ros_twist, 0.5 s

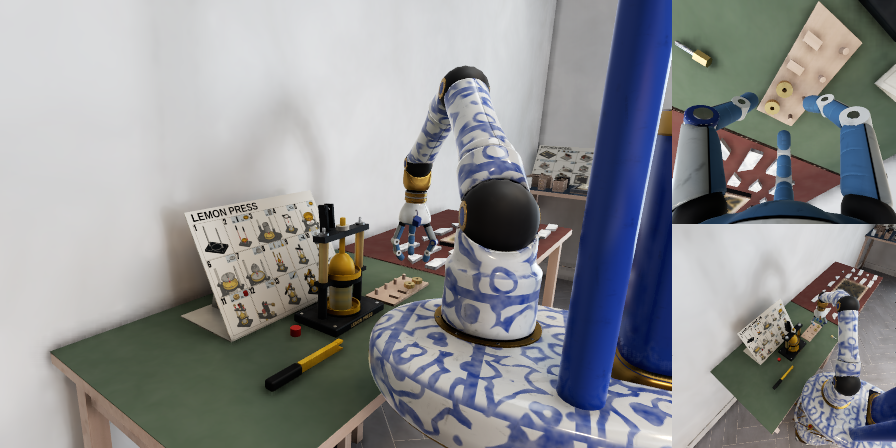R 301 -498 110, 0 0 -100, 98 -22 0, 55, tips 0 -41 147, 29 16 147, -28 16 147. Base. Camera 24 691 493, 38 -89 -24, -92 -40 2

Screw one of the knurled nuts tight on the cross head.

twist: {linear: {x: -0.001, y: 0.000, z: -0.108}, angular: {x: 0.00, y: 0.00, z: 0.00}}
gripper: {position: 0.046}
thumb: {thumb_x: 0.000, thumb_y: 0.011, thumb_z: 0.000}
index: {index_x: -0.001, index_y: -0.002, index_z: 0.000}
middle: {middle_x: 0.001, middle_y: -0.001, middle_z: 0.000}
cmd_vel: {linear: {x: 0.000, y: 0.000}, angular: {z: 0.000}}
